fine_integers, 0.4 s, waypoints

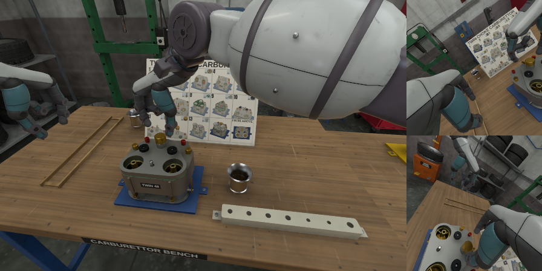R 767 37 1022, 1 3 -100, 40 92 3, 33, tips 22 22 153, 22 97 155, 8 55 93. L 702 279 1043, 1 0 -100, -100 3 -1, 23, tips 22 -28 153, 22 -89 155, 9 -54 92. Camera 385 -147 1284, 80 14 -59, 16 -99 -1
76690,3709,102228,6420,30725,420,3337,2155,2229,15315,2159,9742,15463,842,5470,9287,70208,27941,104344,-21879,22454,-87,2332,2164,-2765,15303,2248,-8869,15492,880,-5406,9246

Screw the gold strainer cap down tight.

76285,3430,102094,2930,31303,593,2413,2151,2685,15269,2206,8826,15423,844,5468,9180,70209,27949,104332,-21876,22463,-79,2322,2188,-2731,15302,2243,-8851,15488,877,-5406,9257
